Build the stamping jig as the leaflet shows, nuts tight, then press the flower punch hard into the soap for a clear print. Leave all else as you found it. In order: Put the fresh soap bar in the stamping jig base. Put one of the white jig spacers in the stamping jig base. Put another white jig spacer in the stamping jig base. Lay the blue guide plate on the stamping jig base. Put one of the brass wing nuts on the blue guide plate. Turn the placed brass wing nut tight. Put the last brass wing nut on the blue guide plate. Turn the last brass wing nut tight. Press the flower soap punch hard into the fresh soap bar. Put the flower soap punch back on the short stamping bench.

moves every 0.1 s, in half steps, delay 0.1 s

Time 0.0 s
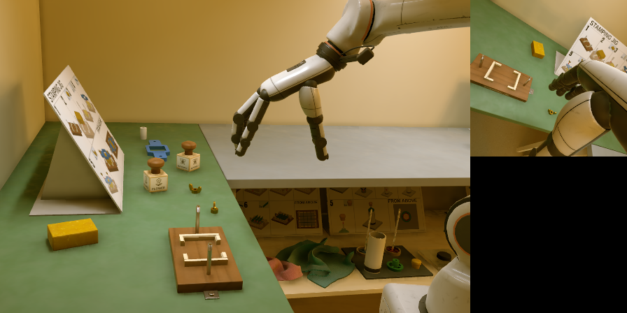C517 R527569486500600500400500502136t521485675i530648677m506649678r482650673l460647646e628496413

hold
B502497497
B506489490
B512477480
B518466470
B522457462
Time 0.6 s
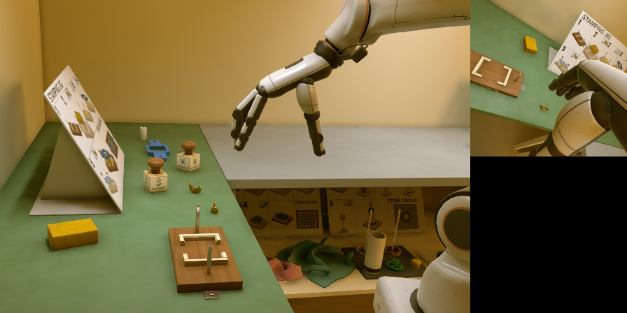C517 R526569496499600500400499507136t521484675i530648677m506649678r482650673l460647646e625496418

B525450456
B527447453
B529444450
B528445451
B526448453
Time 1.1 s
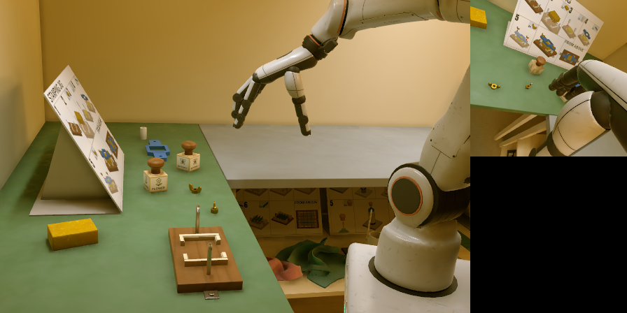C517 R526569542499600500403500524136t521484675i530648677m506649678r482650673l460647646e610496446

B523454459
B519463467
B514473475
B509484485
hold
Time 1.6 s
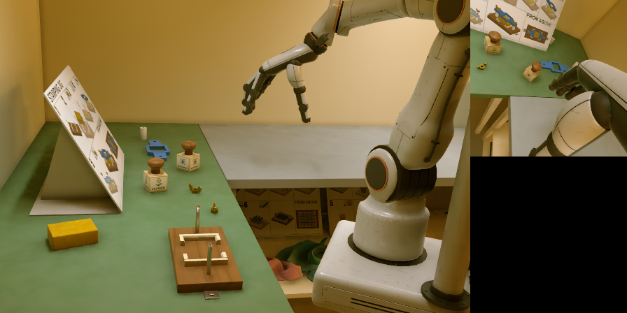C517 R532570576499600499407500536136t521484675i530648677m506649678r482650673l460647646e602496472

hold
hold
hold
hold
hold
Ri501500500r500495501
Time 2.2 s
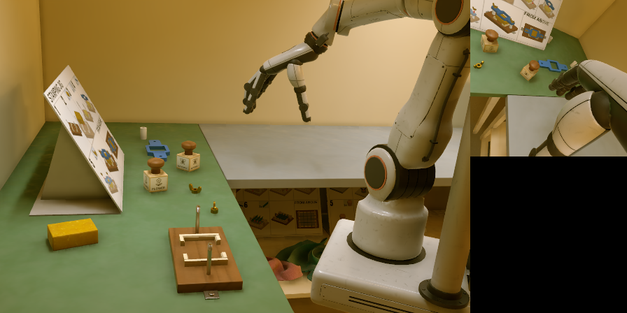C517 R532569576499600500407500536136t521484675i530648677m506649678r482650673l460647646e602496473

Ri502500500m501500500r500467498l501482507
Ri503500500m502500500r502419471l506440504
Rm503500500r503417436l510412472
Rr503448427l508431436
Ri501500500r502487451l503469440
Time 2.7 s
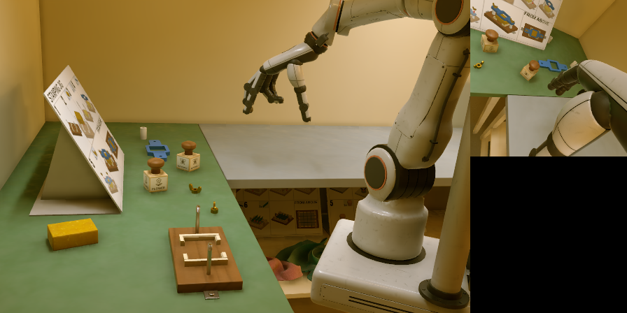C517 R532569576499600500407500536136t521484675i533648677m508649678r484561627l468568636e602496473

Rr501499482l501498467
Rr500501496l501501493
R494498499t500504501i500493501m500496500r500500498l501501495
R482490495500502500500t500509501i500488501m500491500
R468484489500504500500t500511501i500486500m500488500l500501497
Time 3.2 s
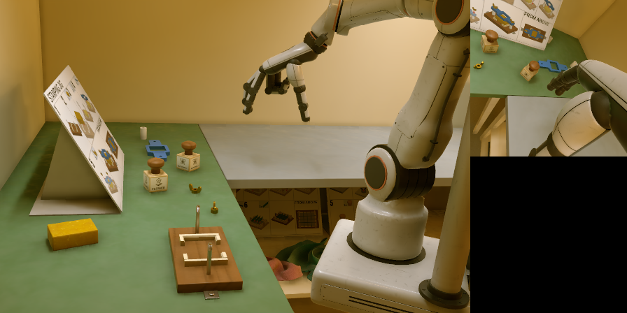C517 R531569576499600500407500537136t522487676i533644678m509647678r486557594l470555586e602496473

R463486482500506500500t500513500i500489500m500488500
R476494487t500512500i500489500m500488500
Rt500513500i500487500m500488500
Rt500514500i500488500m500488500
Rt500513500i500489500m500488500
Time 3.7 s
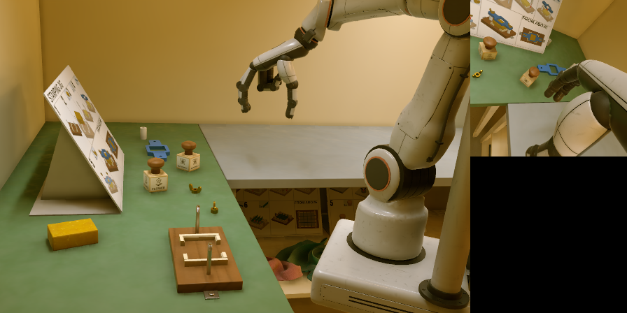C517 R525567573500600500408500540097t522507677i533622678m509627678r486557594l470555585e605497474

Rt500510500i500495500m500489500
Rt500503500i500496500m500495500
Rt500499500i500499500m501500500
R496494501t500507500i500495500m500497500r500500498l501500499
R487480502500502500500t499500500i500499500m500499500r500500501l501500500
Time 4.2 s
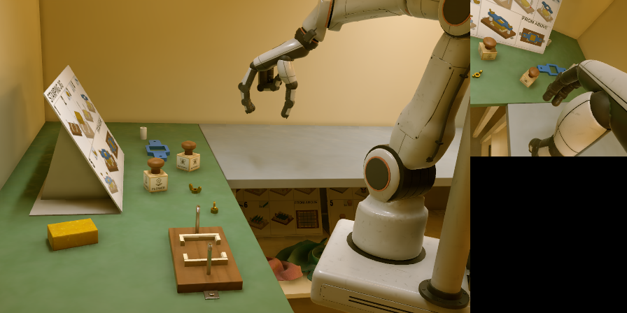C517 R525567573500600500408500539078t522516677i533614678m509617678r486557594l470555585e605497474

R473466500500504500500t500509499i500496499m500494499r500500498l500500498
R458458493500508500500t500498500i500502500m500499500r500500501l500500501
R443458481501510502500
R427468463501510502500
R421482443501510502500m500501500
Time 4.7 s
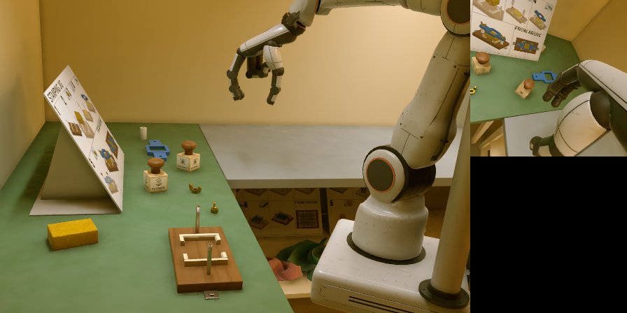C517 R514558570500600500411500545072t521520677i533613678m509613678r486557594l470555585e607496477

R422498430501512502500
R426508423501512502500
R432518418500510503500
R436524416500510503500
R440528415500512503500
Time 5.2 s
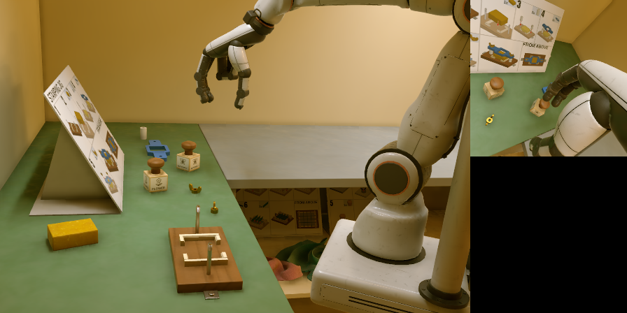C517 R494559550500600500417500555074t522519677i533614678m509614678r486557594l470555585e614496485

R440528415500512503500
R443528415500510503500
R445528411497510502500
R446528413497512502500
R448528412498512501500
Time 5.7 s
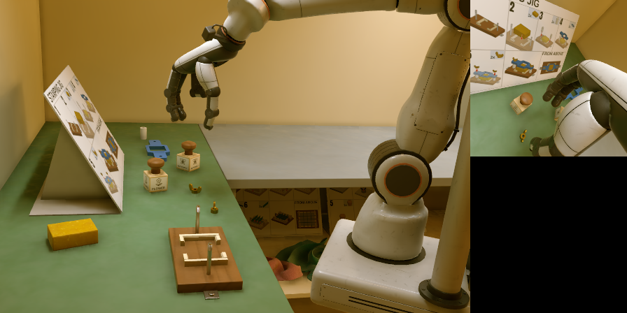C517 R478567527500600501424499565074t522519677i533614678m509614678r486557594l470555585e610494495

R448528412498510501500
R448526412497510502500
R448526412496512501500
R447526410497512500500
R448524412498510501500
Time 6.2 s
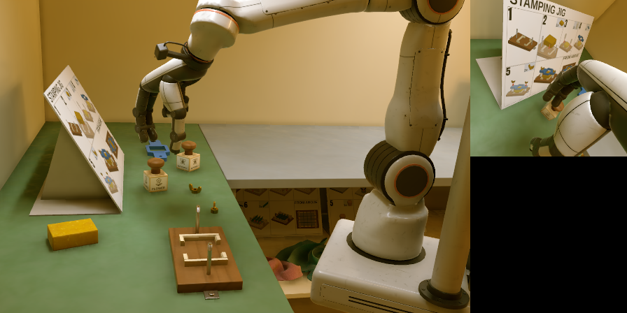C517 R463574502500600501432499573074t522519677i533614678m509614678r486557594l470555585e593492498

R448524412498510501500
R447522415498512501500
R443524415498512501500
R441526417497510500500
R438530422497510500500
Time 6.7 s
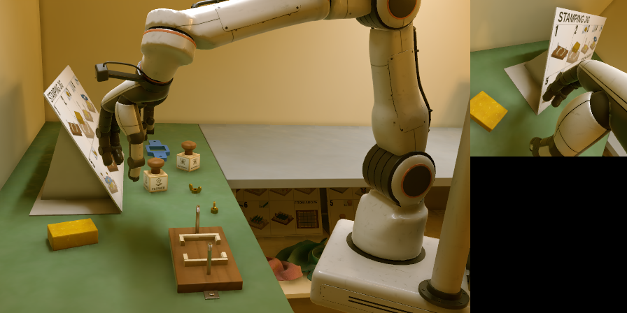C517 R448581478500600501441499581074t522519677i533614678m509614678r486557594l470555585e570496490

R433534432498512501500
R433542447498510501500
R443546471498508501500
R457542494497506502500
R471532508498504504500
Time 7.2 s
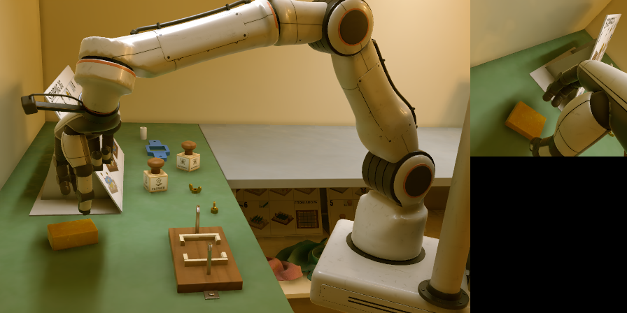C517 R431592463501600501450499586074t522519677i533614678m509614678r486557594l470555585e546508478

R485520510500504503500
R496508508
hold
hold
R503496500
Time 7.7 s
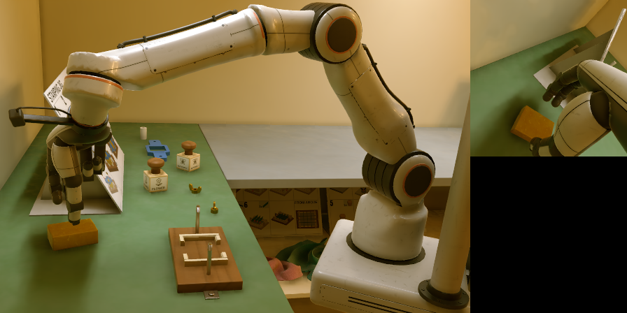C517 R427597465500600501452499587074t522519677i533614678m509614678r486557594l470555585e542511477

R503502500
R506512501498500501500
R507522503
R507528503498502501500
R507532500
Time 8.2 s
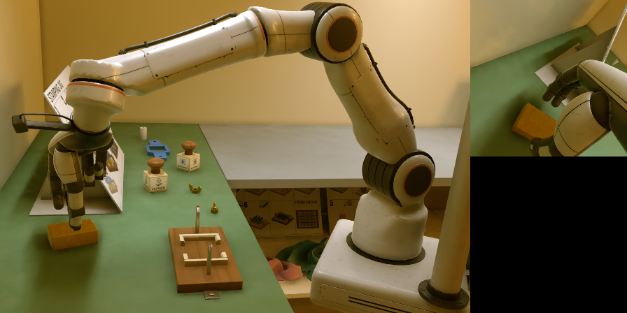C517 R428600465499600500452500588074t522519677i533614678m509614678r486557594l470555585e542511477

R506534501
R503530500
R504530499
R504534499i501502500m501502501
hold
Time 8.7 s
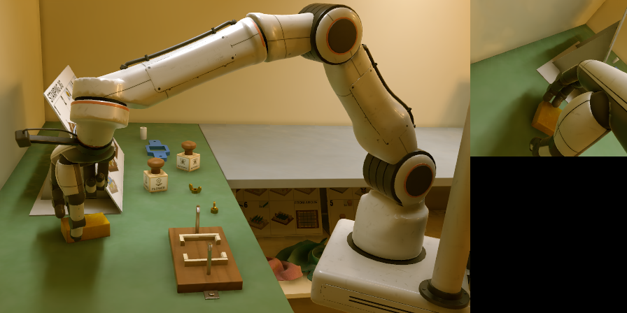C517 R428605465497600502453497588072t522519677i533612677m508613676r486557594l470555585e541512476

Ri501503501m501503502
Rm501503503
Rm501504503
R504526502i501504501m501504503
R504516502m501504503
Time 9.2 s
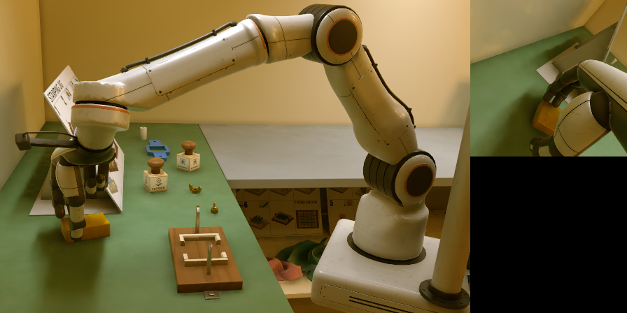C517 R428605465496600503453495588072t522519677i533613678m509613677r486557594l470555585e541512476

R505500504m501504503
R506482508i501504501m501504503
R509472516i500499500
R512478524496498498500m499500500
R513494525m499498498
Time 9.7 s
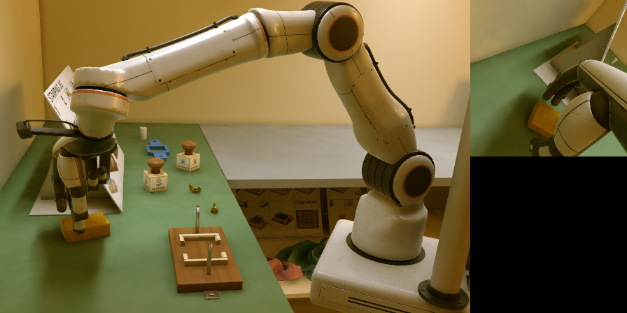C517 R430601467499600500452499588077t522519677i534616679m510617680r486557594l470555585e542511477

R511500522m499497498
R509500513i500499500
R506498505
hold
hold
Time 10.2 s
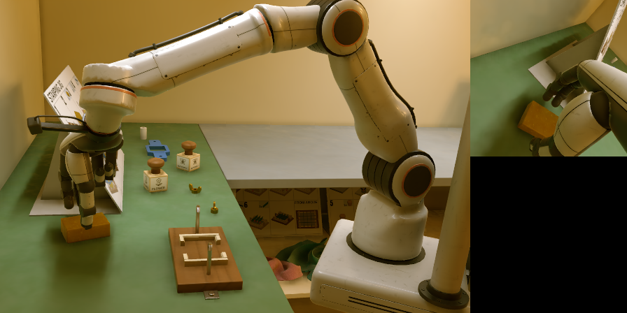C517 R431601470500600500452500588074t521519677i534614678m509614678r486557594l470555585e545508480

hold
hold
hold
R504496502
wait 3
R506506508
R509516516
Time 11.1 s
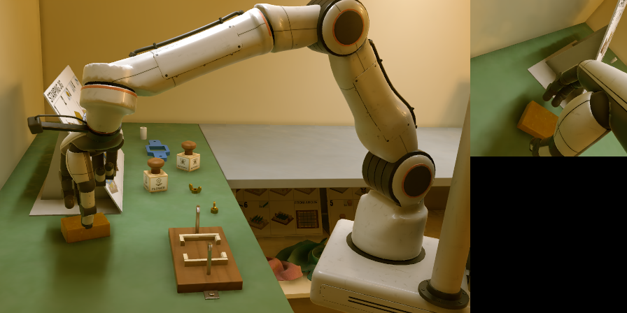C517 R432601471500600500452500588074t522519677i534614678m509614678r486557594l470555585e545508480

R508528514
R505532507
R502528503
R504516502
R503506500
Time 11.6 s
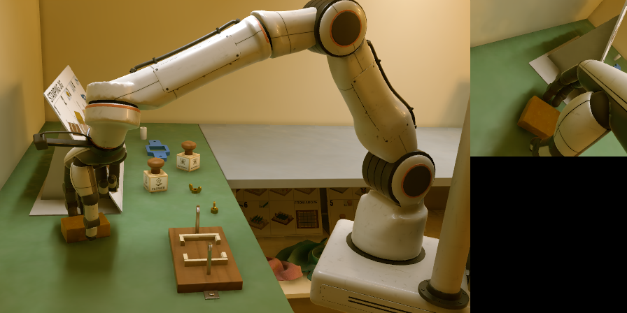C517 R432609473500600500452500588074t522519677i534614678m509614678r486557594l470555585e544508480

hold
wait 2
Rt500505500i500495500m500495500
hold
Ri500494500m500495500
Rt500504500i500494500m500495500
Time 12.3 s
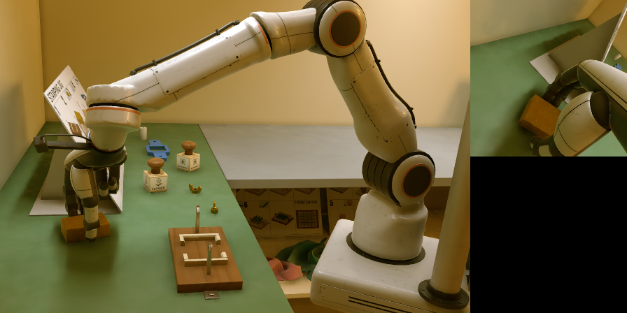C517 R432610473500600500452500588067t522522677i534611678m509610678r486557594l470555585e544509480

Rt500504500i500494500m500495500
Ri500494500m500495500
Rt500504500i500500499m500495500
Rt500504500m500495500
Ri499496499m500498499
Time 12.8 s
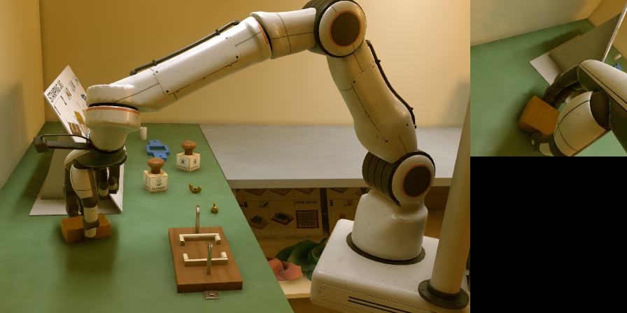C517 R432609473500600500452500588056t522526677i534603678m509604678r486557594l470555585e544509480

Rt500513498i499490499m500494498r500500497l500501497
Rt501522495i499486498m500490496r500500496l501501496
Rt502525494i499487498m500488496r500500496
Rt502526495i499486498m500487497r500500496l501501496
Rt502525495r500500496
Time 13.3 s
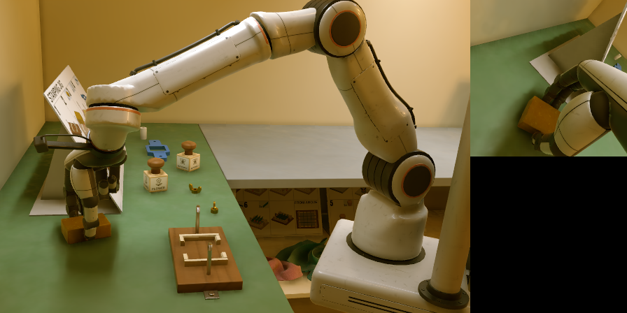C517 R432610473500600500452500588052t521528676i534602678m509602678r486557590l470556581e544509480

Rr500500496l501501497
Ri498487497m499488496r500501496l500501497
hold
R504492499r500501496l500501497
R506478498500496500500
